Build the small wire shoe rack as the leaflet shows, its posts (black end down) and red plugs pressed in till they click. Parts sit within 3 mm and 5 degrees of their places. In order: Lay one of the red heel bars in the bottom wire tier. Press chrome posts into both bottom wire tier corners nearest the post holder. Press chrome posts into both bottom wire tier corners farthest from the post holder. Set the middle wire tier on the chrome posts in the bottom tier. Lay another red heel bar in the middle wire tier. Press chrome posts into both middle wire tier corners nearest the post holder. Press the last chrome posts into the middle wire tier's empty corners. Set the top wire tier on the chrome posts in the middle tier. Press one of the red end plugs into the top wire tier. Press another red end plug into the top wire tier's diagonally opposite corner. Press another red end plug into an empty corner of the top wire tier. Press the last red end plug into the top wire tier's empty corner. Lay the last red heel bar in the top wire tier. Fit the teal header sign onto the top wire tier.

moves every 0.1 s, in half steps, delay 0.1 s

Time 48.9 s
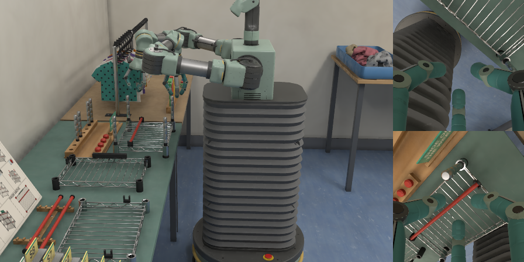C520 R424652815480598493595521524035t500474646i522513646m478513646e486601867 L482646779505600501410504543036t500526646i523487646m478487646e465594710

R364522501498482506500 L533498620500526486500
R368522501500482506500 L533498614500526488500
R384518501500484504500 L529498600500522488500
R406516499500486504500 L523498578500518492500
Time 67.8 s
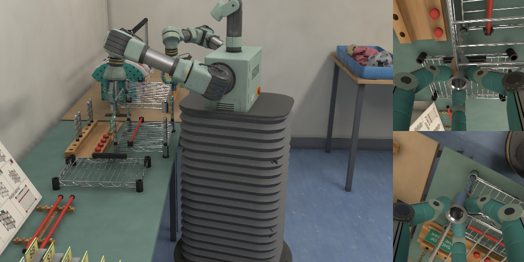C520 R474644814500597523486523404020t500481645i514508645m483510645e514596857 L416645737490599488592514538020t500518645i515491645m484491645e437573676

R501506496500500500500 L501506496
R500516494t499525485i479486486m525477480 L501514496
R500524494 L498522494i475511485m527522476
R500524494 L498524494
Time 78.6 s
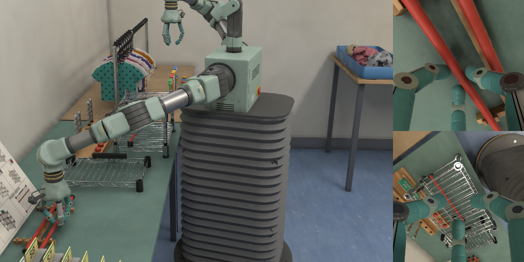C520 R474595813499600500546500411035t500474646i522512646m478513647e525566852 L393702590500600500400500504019t500517647i516491647m485491647e457618607

L502498501t500497499i498501499m502502499
Lt500493497i494504497m507504497
Lt500489494i490507493m511508493
Lt500487493i488509492m513510491
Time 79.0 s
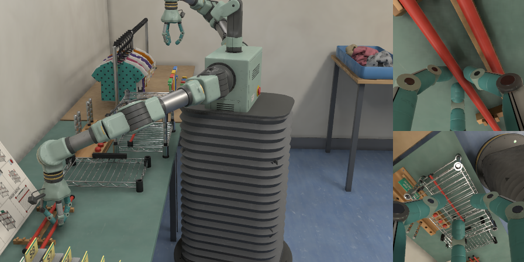C520 R474595813499600500546500411035t500474646i522512646m478513647e525566852 L392702590500600500400500504014t500515647i513491646m488491647e457618607

Lt500488494i491509494m510510493
Li492507495m508508494
Li494507496m506508495
Lm506508496
Li494507495m507508495
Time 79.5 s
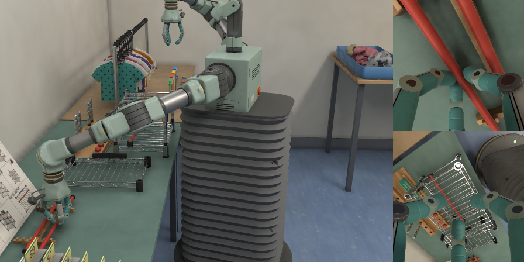C520 R474595813499600500546500411035t500474646i522512646m478513647e525566852 L392702590500600500400500504008t500515647i507492644m493492644e457618607

hold
hold
L502472501
L505448505
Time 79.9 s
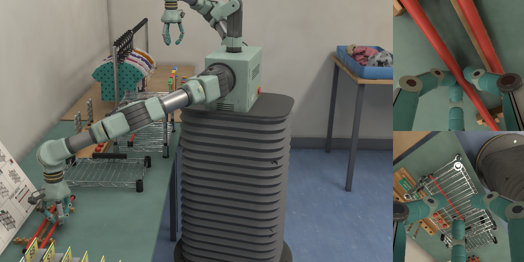C520 R474595813499600500546500411035t500474646i522512646m478513647e525566852 L392702590500600500400500504008t500515647i507492643m493492644e457618607

L511422524500502500500
L518414549e528442467
L526416580500504500500
L533424605500506500500
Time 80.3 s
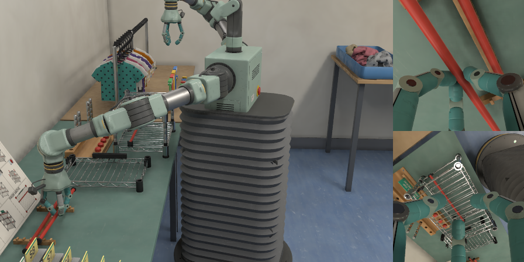C520 R474595813499600500546500411035t500474646i522512646m478513647e525566852 L394691595500600500400500505008t500515647i507492643m493492644e462610602

L538432622
L539434628502506499500
L540434630502506499500
L540434630502506499500
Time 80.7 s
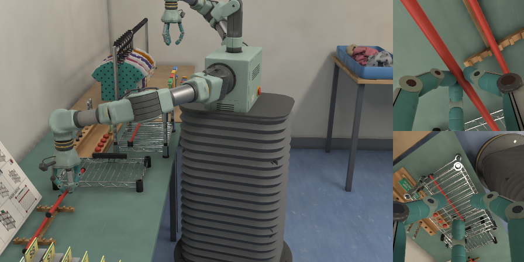C520 R474595813499600500546500411035t500474646i522512646m478513647e525566852 L399680614500600500400500508008t500515647i507492643m493492644e467605598

L540434630500506500500
L540434630500506500500
L539434628500506500500
L539434628501506498500
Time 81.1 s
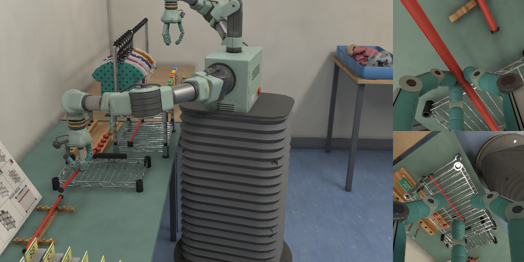C520 R474595813499600500546500411035t500474646i522512646m478513647e525566852 L405671632499600500401499511008t500515647i507492643m494492644e466602599

L539434628501506498500e459466538
L540434630501506498500e454460546
L540436630500506500500i495507497
L540436630500506500500
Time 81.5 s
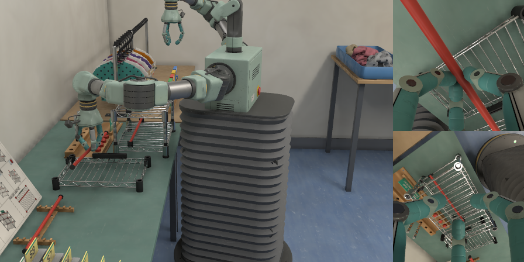C520 R474595813499600500546500411035t500474646i522512646m478513647e525566852 L411660656500600500401500515007t500515647i507492643m494492644e459596606

L539436628500506500500
L539434628502506499500
L539434628502506499500
L539434628502506499500
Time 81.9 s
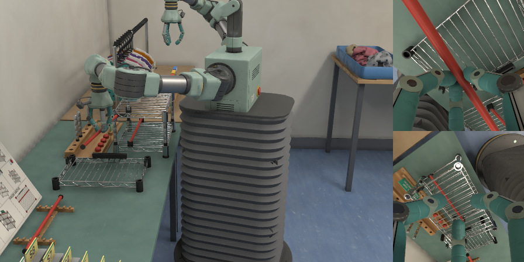C520 R474595814499600500546500411035t500474646i522512646m478513647e525566852 L417650677500600500402500518008t500515647i507492644m494492644e450589617

L539436628500506500500
L539436628500506500500
L539436628500506500500
L539436628502506499500e465450613
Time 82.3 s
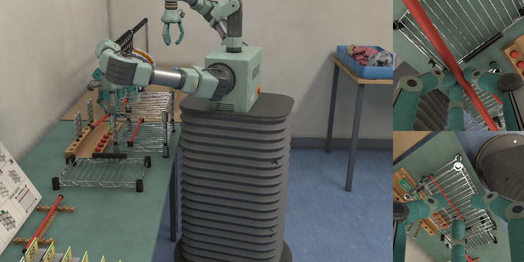C520 R474595814499600500546500411035t500474646i522512646m478513647e525566852 L423639698500600500402500521008t500515647i507492644m494492644e443582633

L539436628502506499500
L539438628502506499500
L542448630502506499500
L541466626500508500500
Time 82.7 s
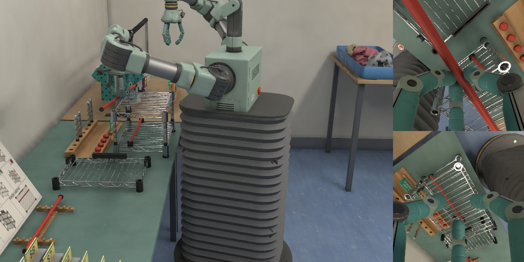C520 R474595814499600500546500411035t500474646i522512646m478513647e525566852 L428631716500600500403500524008t500515647i507492644m494492644e439575647

L534514603500508500500
L525560574500508500500
L513582540502506499500
L506576515
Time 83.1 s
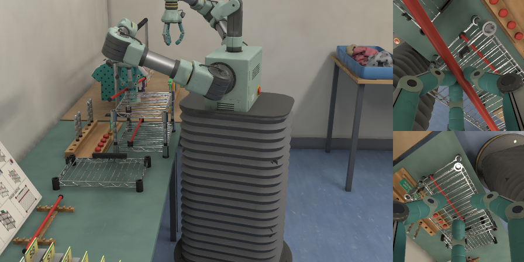C520 R474595814499600500546500411035t500474646i522512646m478513647e525566852 L434630735500600499404500528008t500515647i507492644m494492644e436574664

L502548501
hold
hold
hold
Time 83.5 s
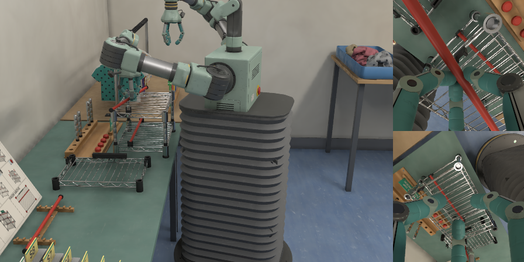C520 R474595814499600500546500411035t500474646i522512646m478513647e525566852 L435641737500600500405500530008t500515647i507492644m494492644e434581666

hold
hold
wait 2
L500498494
hold
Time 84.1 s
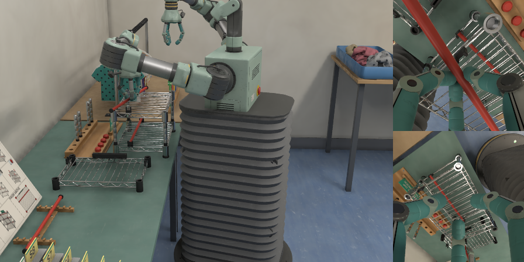C520 R474595814499600500546500411035t500474646i522512646m478513647e525566852 L435641737500600500405500530008t500515647i507492644m494492644e434581666

L500498494
Li494507495m506509495
hold
hold
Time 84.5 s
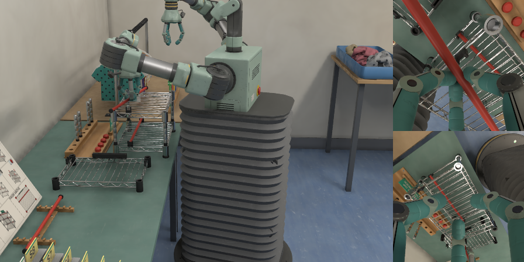C520 R474595814499600500546500411035t500474646i522512646m478513647e525566852 L434641736500600500405500530007t500515647i507493643m493492644e434581666

Li494507496m507508495 B500499501
B501492504
B503481510
B506469517
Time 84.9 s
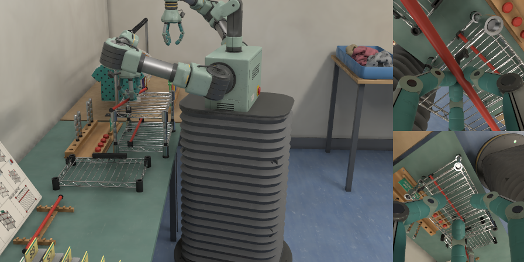C520 R474595814499600500546500411035t500474646i522512646m478513647e525566853 L434641736500600501405500530007t500515647i507493643m493492644e434581666

B508458524
B510449528
B511442532
B512438535
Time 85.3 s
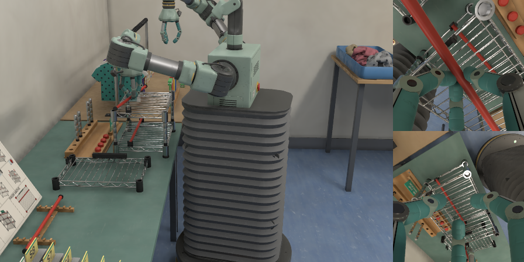C520 R470595825499600500551500414035t500474646i522512646m478513647e519566867 L435641746500600501403500524007t500515647i507493644m493492644e439581676

B513435537
B513435537
B513438535
B512443532
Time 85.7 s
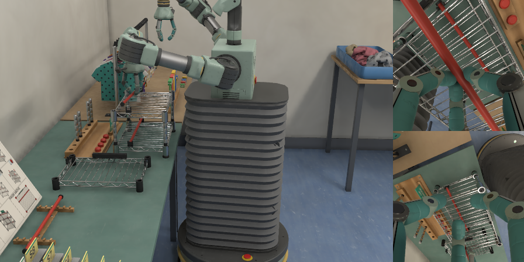C520 R461595846499600500561500421035t500474646i522512646m478513647e503566895 L436641763500600500401500512007t500515647i507493644m493492644e449581695

B510450528
B507459523
B505470517
B503482510
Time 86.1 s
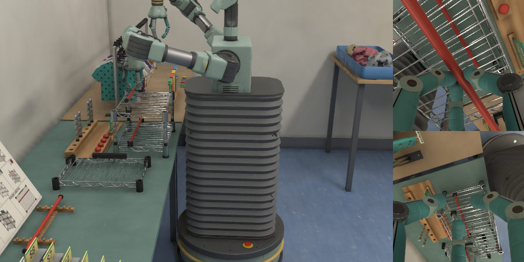C520 R454596859500600499566500425035t500474646i522512646m478513647e494566907 L435641774500600500400500506007t500515647i507493644m493492644e452581704

hold
hold
hold
hold
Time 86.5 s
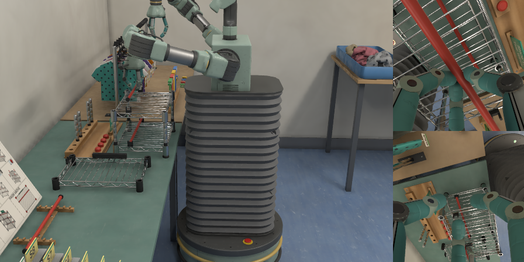C520 R452595860499600500568500426035t500474646i522512646m478513647e492566910 L435641775500600501400500504007t500515647i507493644m493492644e453581707

hold
hold
hold
hold
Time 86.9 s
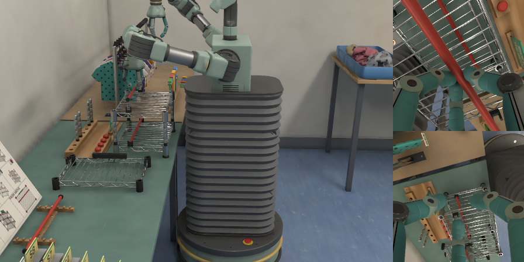C520 R452595861499600500567500426035t500474646i522512646m478513647e492566911 L435641776500600500400500504007t500515647i507493644m493492644e453581707

hold
L502506498496500500500
L502514502494500500500
L500522504490500500500
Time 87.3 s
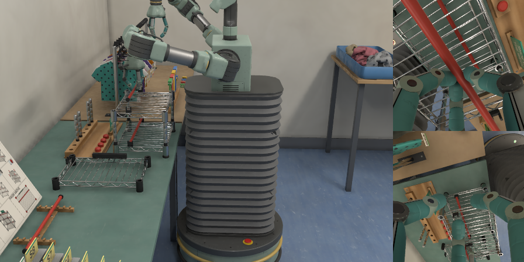C520 R452595860499600500567500426035t500474646i522512646m478513647e492566911 L435641775500600500400500504007t500515647i507493644m493492644e452581708

L500526506490498502500
L500530504
L502532500
L502526492498500500500
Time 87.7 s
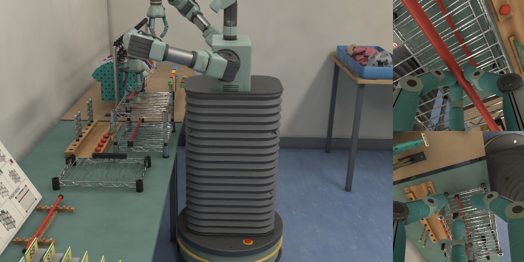C520 R452595861499600500567500426035t500474646i522512646m478513647e492566911 L434646776500600495400500503007t500515647i507493644m493492644e451582711

L502516486
L502510484502500500500
L502508488504500500500
L502510492506500500500
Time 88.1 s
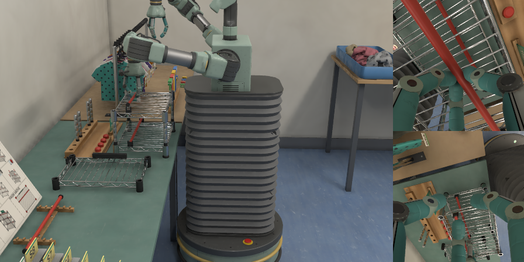C520 R452595861499600500567500426035t500474646i522512646m478513647e492566911 L434649775500600494400500503007t500515647i507493643m493492644e451584710

L502512494508500500500
L502512496508500500500
L502508496
L502504498504500500500
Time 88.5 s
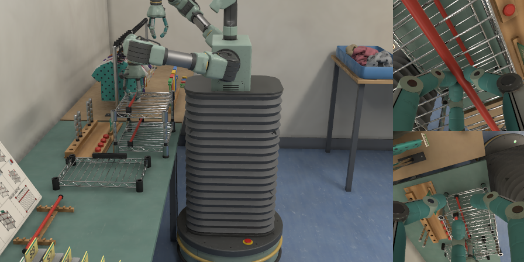C520 R452595861499600500567500426035t500474646i522512646m478513647e492566911 L434651775500600498400500503007t500515647i507493643m493492644e451587708

hold
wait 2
L502498496t500494498i497504498m503504498
Lt500501500i499500500m501500500
L502496496t500501500i501499500m499499500
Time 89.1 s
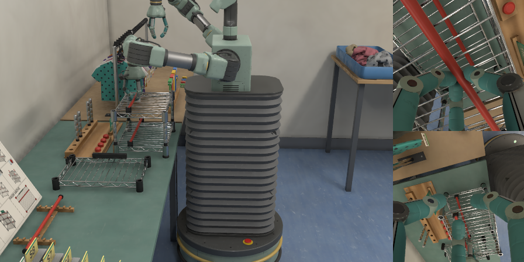C520 R452595861499600500568500426035t500474646i522512646m478513647e492566911 L434652775500600500400500503009t500516647i507492644m493492644e451587707

Lt500502500i503499500m498499500
L502496498t500503500i504499500m497499500
Lt500506499i508497501m492497501
Li509497502m490497501
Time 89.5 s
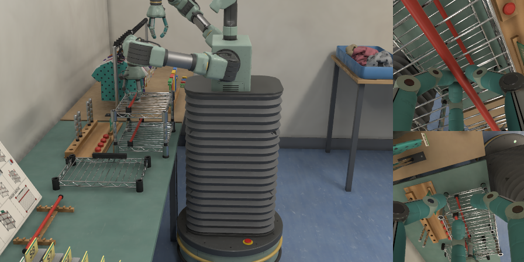C520 R452595861499600500567500426035t500474646i522512646m478513647e492566911 L434652775500600500400500503017t500520647i511490644m490490644e451587707

Li508498502m491498501
Lm495499502
Li503500501m497500501
hold
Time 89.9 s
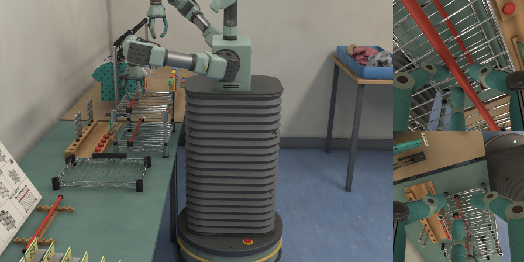C520 R452595861499600500567500426035t500474646i522512646m478513647e492566911 L434652775500600500400500503029t500523646i519488646m481488646e451587707

hold
hold
hold
R486510488500496502500 L502480498
